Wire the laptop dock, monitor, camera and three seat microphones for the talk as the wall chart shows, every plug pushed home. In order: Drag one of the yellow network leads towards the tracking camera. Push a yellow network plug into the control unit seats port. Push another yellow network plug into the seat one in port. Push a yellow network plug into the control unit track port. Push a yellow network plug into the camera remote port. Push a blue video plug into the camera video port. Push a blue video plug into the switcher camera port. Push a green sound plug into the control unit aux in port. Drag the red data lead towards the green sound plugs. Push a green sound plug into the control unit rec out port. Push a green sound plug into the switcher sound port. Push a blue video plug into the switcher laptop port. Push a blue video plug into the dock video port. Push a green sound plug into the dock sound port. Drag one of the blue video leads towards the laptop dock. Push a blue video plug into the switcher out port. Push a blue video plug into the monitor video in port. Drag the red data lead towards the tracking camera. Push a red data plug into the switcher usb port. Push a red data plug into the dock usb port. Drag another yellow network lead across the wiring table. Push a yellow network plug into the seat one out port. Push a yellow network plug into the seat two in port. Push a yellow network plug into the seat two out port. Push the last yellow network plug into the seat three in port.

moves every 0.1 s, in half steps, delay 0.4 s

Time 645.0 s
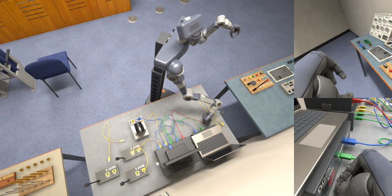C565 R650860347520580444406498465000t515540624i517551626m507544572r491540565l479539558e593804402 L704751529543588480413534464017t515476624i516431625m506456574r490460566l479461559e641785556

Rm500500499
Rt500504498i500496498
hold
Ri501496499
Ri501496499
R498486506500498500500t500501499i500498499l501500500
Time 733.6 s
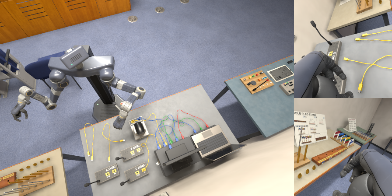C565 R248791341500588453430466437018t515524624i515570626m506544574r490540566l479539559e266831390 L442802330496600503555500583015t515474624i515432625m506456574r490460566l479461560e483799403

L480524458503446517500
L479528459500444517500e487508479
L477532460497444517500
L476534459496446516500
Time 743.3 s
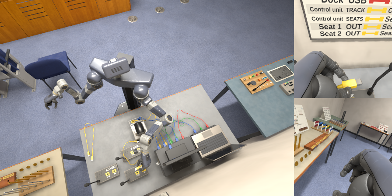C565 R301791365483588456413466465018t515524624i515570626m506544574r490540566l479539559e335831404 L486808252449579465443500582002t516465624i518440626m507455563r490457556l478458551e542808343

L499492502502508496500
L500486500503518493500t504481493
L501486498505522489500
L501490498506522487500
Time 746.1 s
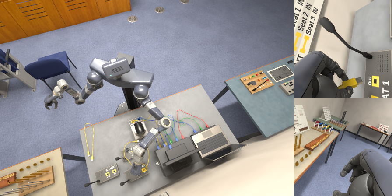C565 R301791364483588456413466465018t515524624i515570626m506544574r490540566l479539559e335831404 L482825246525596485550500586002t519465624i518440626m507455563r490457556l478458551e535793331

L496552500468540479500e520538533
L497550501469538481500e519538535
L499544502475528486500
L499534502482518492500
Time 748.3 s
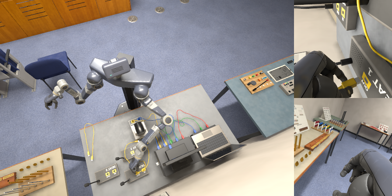C565 R301791364483588456413466465018t515524624i515570626m506544574r490540566l479539559e335831404 L478848243531561427593498538002t518465624i516440625m507455563r490457556l478458551e542808343

L501504503500506496500
L501508503501502498500
L499510502
L499510502t499481493
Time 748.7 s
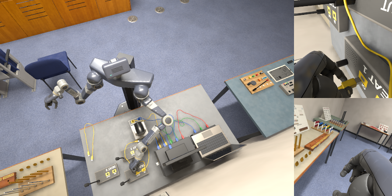C565 R301791364483588456413466465018t515524624i515570626m506544574r490540566l479539559e335831404 L478849243531559425594489531002t518465624i516440625m507455563r490457556l478458551e542803341

hold
hold
hold
hold
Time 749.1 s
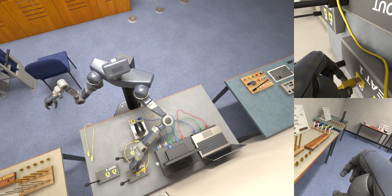C565 R301791364483588456413466465018t515524624i515570626m506544574r490540566l479539559e335831404 L478852243531558425595488530002t518465624i516440625m507455563r490457556l478458551e542803341

hold
L504502502
hold
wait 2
L504506502t500473488i506530485
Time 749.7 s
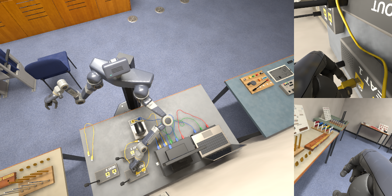C565 R301791364483588456413466465018t515524624i515570626m506544574r490540566l479539559e335831404 L478852243531558425595488530002t517465624i516440625m507455563r490457556l478458551e542803341

L505510503t501470486i507533483
L507514503t501469486
L510516502i507533482
L512518503
L512520503
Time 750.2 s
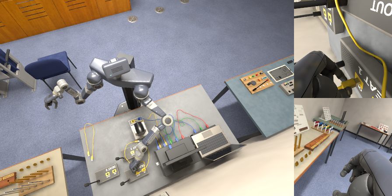C565 R301791364483588456413466465018t515524624i515570626m506544574r490540566l479539559e335831404 L478852243531558425595488530002t517465624i516440625m507455563r490457556l478458551e542804341

L512522503
L514526502
L514526502
L514526502
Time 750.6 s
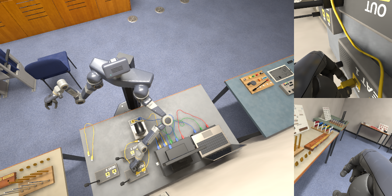C565 R301791365483588456413466465018t515524624i515570626m506544574r490540566l479539559e335831404 L479854243530558424595489529002t516465624i516440625m507455563r490457556l478458551e542805342

hold
Lt505469485i507533483
hold
hold
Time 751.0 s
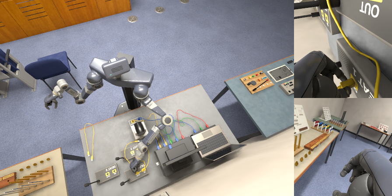C565 R301792365483588456413466465018t515524624i515570626m506544574r490540566l479539559e335831404 L479855243530557424595489529001t515464624i515440626m507455563r490457556l478458551e542807342

L510512502
L505506503
L504500502
L501496503
L501496503
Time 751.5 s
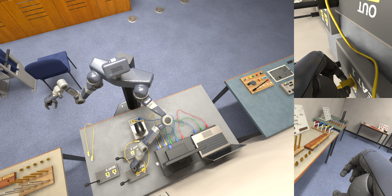C565 R301791365484588456413466465018t515524624i515570626m506544574r490540566l479539559e335831404 L479855243530557424595489529001t514463623i515438626m507455563r490457556l478458551e542807343

hold
hold
L504498502t501484494i503518494
Lt499500500i500501500
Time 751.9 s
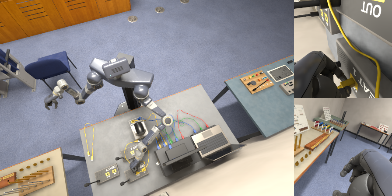C565 R301791364483588456413466465018t515524624i515570626m506544574r490540566l479539559e335831404 L479855243531558425595488530001t516463624i515439626m507455563r490457556l478458551e542806342

L504500502t500502500i500499500
Lt500503500i500498500
L501496503t500503500i500497500
L498490508t500508500i500494499m500500502r500501502l500501501
L494480517i500494499m500503504r501503503l501502505
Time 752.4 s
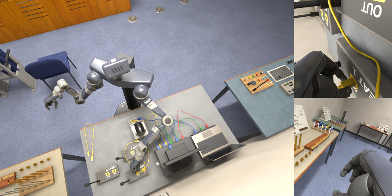C565 R301791364483588456413466465018t515524624i515570626m506544574r490540566l479539559e335831404 L479855243531559425595488530003t516465624i515437626m507455563r490457556l478458551e542805342

L492472523t500506500i500498499m500501507r500502506l500501504
L490464526t499503500m500500506r500501504l501502504
L489458528m500499506l500501504
L488452530m500500505r500500502l501501504
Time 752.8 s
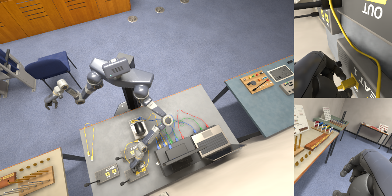C565 R301791364483588456413466465018t515524624i515570626m506544574r490540566l479539559e335831404 L479854244531558425595488530011t516470624i515432626m507456564r490458557l478459551e542805342

L488450530m500500502r500500502
L489456528m499500502r500500502e509472500
L492464523r500500502l500500501
L496478514r500500502
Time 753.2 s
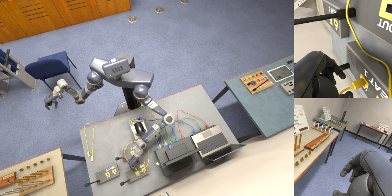C565 R301791364483588456413466465018t515524624i515570626m506544574r490540566l479539559e335831404 L477846250531558425595488530015t515474624i515431625m507457571r490460561l478461557e545803344

Lr500500502
hold
Lr500500501
hold
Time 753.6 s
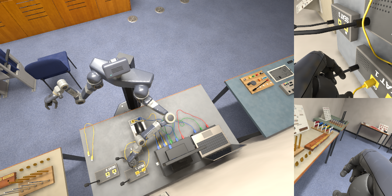C565 R301791364483588456413466465018t515524624i515570626m506544574r490540566l479539559e335831404 L475837255531558425595488530015t515474624i515431625m506457574r490460564l479461559e547798344

Rt500496501i499506501
Rt500485502i499518502
Rt500473501i499529500
Rt500469498i500529496
Rt501477497
Rt500488497
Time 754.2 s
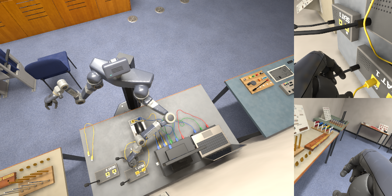C565 R301791364483588456413466465021t515522625i515573626m506544574r490540566l479539559e335831404 L475837255531558425595488530015t515474624i515431625m506457574r490460566l478461559e547798344

hold
hold
hold
R508490506499492502500t500504501i500499500 L501476507503494503500t500501500i500499500
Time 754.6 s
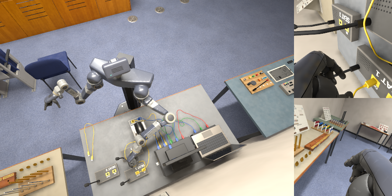C565 R301791364483588456413466465065t515492624i515601625m506544574r490540566l479539559e335831404 L475837255531558425595488530015t515474624i515431625m506457574r490460566l478461559e547798344

R520482509497484503500t500515502i500491501 L502454510506484507500
R538486504497474503500t500517498i500490500e493496510 L507442519512472512500
R555500495497462503500t500514495e501508518 L515440525518462519500
R582512480498452504500t500511488e509520528 L522440530519456526500i500501500
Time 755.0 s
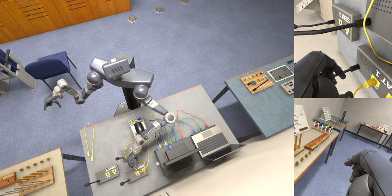C565 R301791364483588456413466465070t515488623i515601625m506544574r490540566l479539559e335831404 L475837255531558425595488530015t515474624i515431625m506457574r490460566l478461559e547798344

R603518468497448505500t501511485i500494489e511524543 L527442532517454530500
R612520457499448506500t501513488i501489483e508520550 L535444534514452533500
R614522453499452506500t501513493i501489484e503512550 L541450536511452534500
R616522450501454507500i502491491e498502543 L546452534509452533500
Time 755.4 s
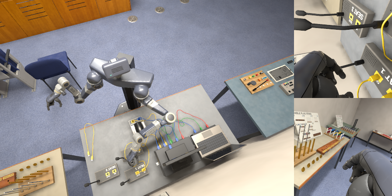C565 R309789364490587452422463450047t515505622i515590626m506544574r490540566l479539559e334831406 L477826259538568437588493547017t515475624i515430625m506457574r490460566l478461559e546794342

R615522447503456508500t501505499i501490497e497496512 L550454534508454535500
R613524446505460509500t501503500i502489500e503498475 L552456535505454537500
R612526444505462509500t500499500i500499499e507500455 L556458537500454538500
R612524444505464509500t500503499i501496498m501500499r500500498l500500499 L560460536499454537500
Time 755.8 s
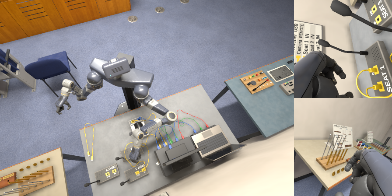C565 R333794355504587451448460425026t516520607i516578610m506544574r490540566l479539559e336835416 L484815267538583459567506574016t515475624i516431625m506457574r490460566l478461559e548792344

R611524445504464511500t500501500i500496500m500500501r500500501l500500501 L562460537497454536500
R609526444503466512500t500503500i500496501r500500501l500500501 L562462537492454536500e519512544
R609528444504468511500t501503500i500498501r500500501l500500501 L565466536490454535500
R609530444504468511500t501505498i501496498m500500499r500500499l500500499 L568468538489456534500
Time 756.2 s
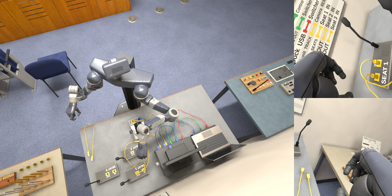C565 R357799343512589457476461411016t517525607i517568608m506544574r490540566l479539559e336834413 L494806274525593474534517593016t515475624i516431625m506457574r490460566l478461559e552793351

R607532444502468510500t500501500i500499500m501500500r500500499l501500500 L568470538484456535500
R606534445502470510500t500502499i501496498m500500499l501500499 L566474535481456533500
R606536445502470510500t500506498i501492497m500500497r500500497l501500497 L558480531480462528500e503534546
R606540445501470512500t500499501i500501501m500500501r500500501l500499500 L544486525483476523500e500534542
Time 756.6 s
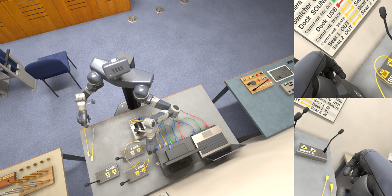C565 R382805331515592464502463407012t517528606i517566608m506544574r490540566l478539560e338832400 L508798282507596474494526596016t515475624i516431625m506457574r490460566l478461559e557796361

R606542447499470511500i499504502r500500501l500500501 L527490517485488519500e495536535
R605546449498470508500t500496502m500500502 L514496508491496511500
R603552453498470508500
R601558456498470508500
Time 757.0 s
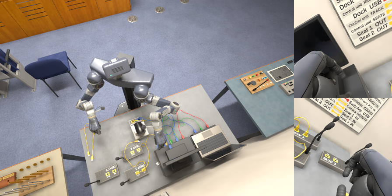C565 R405813319515594471527467409006t518532605i519561606m506544573r490540565l479539559e344830386 L521792289493592462458532585016t515475624i516431625m506457574r490460566l478461559e558804372

R598564459498470508500
R592574467497470507500
R586582480497470505500
R570592497496472505500e529516498
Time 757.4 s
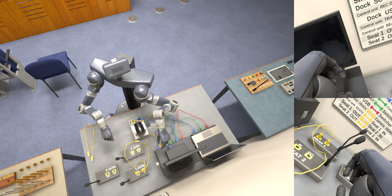C565 R429823308514596475550471418010t518529606i518565608m506544574r490540566l479539560e354828375 L525791290487588454450534580016t515475624i516431625m506457574r490460566l478461559e558810377

R550596510496474505500
R527580517497482501500
R511556520498490499500
R500528513
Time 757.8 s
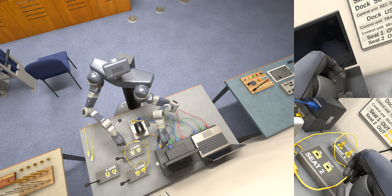C565 R450839301514596478569475432010t518529607i518565608m506544574r490540566l479539560e364828368 L525791290487588455451534580016t515475624i516431625m506457574r490460566l478461559e558809377

R497508505 L498498504
hold
hold
hold
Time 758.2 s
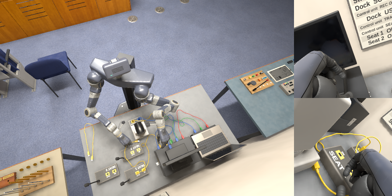C565 R458856304515596478578475443010t518529607i518565608m506544574r490540566l479539560e367833372 L525791290487588455451534580016t515475624i516431625m506457574r490460566l478461559e558809377

hold
L496496505
hold
L497498503
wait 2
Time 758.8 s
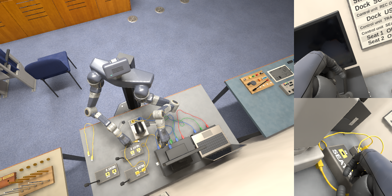C565 R457858304515596478578475443010t518529607i518565608m506544574r490540566l479539560e367834373 L525791290487588455451534580016t515475624i516431625m506457574r490460566l478461559e558809377

R503522499
R504544495
R506548496
R503538497
R503530497
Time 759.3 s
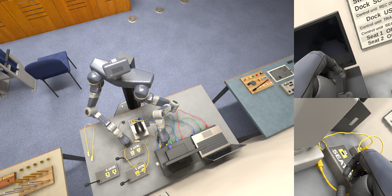C565 R457858304515596477578474443010t518529607i518565608m506544574r490540566l479539560e367834373 L525791290487588455451534580016t515475624i516431625m506457574r490460566l478461559e558809376

R503524497
hold
R499512497
Ri499502501
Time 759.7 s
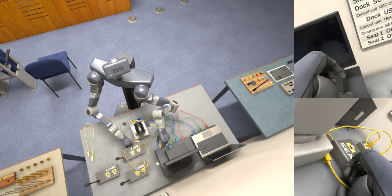C565 R459868303515596478578475443009t518529607i518564608m506544574r490540566l479539560e368836374 L525791290487588455451534580016t515475624i516431625m506457574r490460566l478461559e558809376

Rm500501501
Rt500504500i500497501
Rt500505500i500496501
Ri501495500
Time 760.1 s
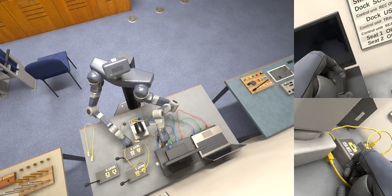C565 R459869303516596476578473444009t518529607i518563607m506543573r490540566l479539560e369837375 L525791291487588454451534580016t515475624i516431625m506457574r490460566l478461559e558809376

Rt500503500i501494500
Ri501494500
Rt500502500i501495500
Rt500502500i501494499
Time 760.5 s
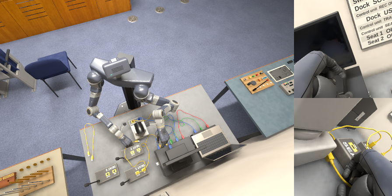C565 R459869303516596476578473444004t518533607i518561608m506543573r490540566l479539560e369837376 L525791291487588455451534580016t515475624i516431625m506457574r490460566l478461559e558809376

Rt500503500i500494499
Rt500504499i500494498
hold
Rt500501499i500498498
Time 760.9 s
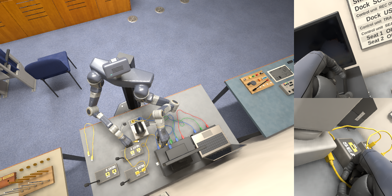C565 R459869303516596476578473444000t517535607i519555609m506542573r490540566l479539560e369838376 L525791291487588454451534580016t515475624i516431625m506457574r490460566l478461559e558809376

Rt501503498i501496497m500501500r500500499l500500499
Rt501505497i501495496m500501498r500500497l500500497
Rm500500497l501500497
Ri501495497m500500497r500500497
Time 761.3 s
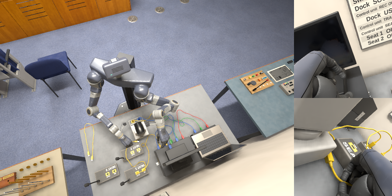C565 R459869303516596476578473444000t517536607i519552609m506542573r490540566l479539560e369838376 L525791291487588454451534580016t515475624i516431625m506457574r490460566l478461559e558809376

R497504497504500502500m500500497r500500497l501501498
R496506498m500500497l500500498
Rm500501498r500500497l500500498
R496504500i501494497m500501498r500501498l500500498
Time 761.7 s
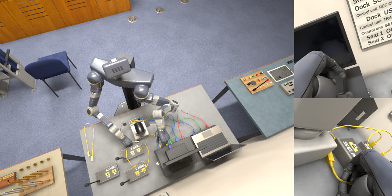C565 R459869302516596476578473444000t517537606i519552608m506542570r490540563l479539557e369837375 L525791290487588455451534580016t515475624i516431625m506457574r490460566l478461559e558809376

R491494500t501508496i502492495r500501498
R487484500t501509496i502491495m500501498l500501498
R487478500t501508496i502492495m500501498r500501498e488488492
R484474501t500505498i501495497l500501498
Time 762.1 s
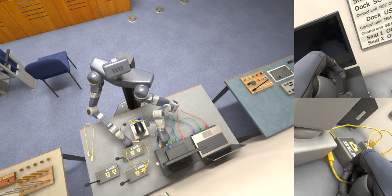C565 R459870302515596477579474444000t517537606i519552608m506543566r490540559l479539554e369837375 L525791290487588455451534580016t515475624i516431625m506457574r490460566l478461559e558809376

R476470500t500504498m500501499r500501499l500501499
R469468497r500502499
R466468498
R469472497m500500501r499501500
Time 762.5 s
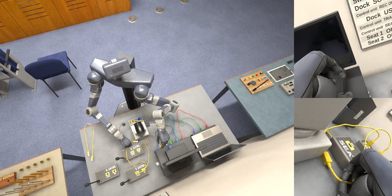C565 R457867302515596478579474444000t518537606i519551608m506544564r490541558l478540552e368836374 L525791290487588455451534580016t515475624i516431625m506457574r490460566l478461559e558809376

R480482500
hold
R499498502l501500501
hold
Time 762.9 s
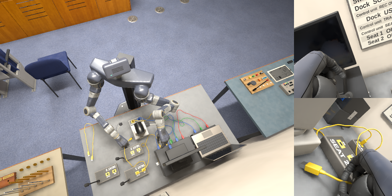C565 R450860301515596478578474443000t517537606i519551608m506545563r490543556l478541551e363834375 L525791290487588455451534580016t515475624i516431625m506457574r490460566l478461559e558809376

hold
R481498518
R463500533
R454500543
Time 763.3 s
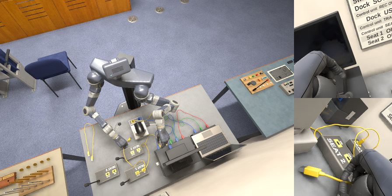C565 R449859301515596478579475444000t517537606i519551608m506545564r489543557l478541552e362834375 L525791290487588455451534580016t515475624i516431625m506457574r490460566l478461559e558809377

R450500545e467518549
R446506541
R442514535t500505498i501494497l500500499
R443524522i501495497m500500499r500500499
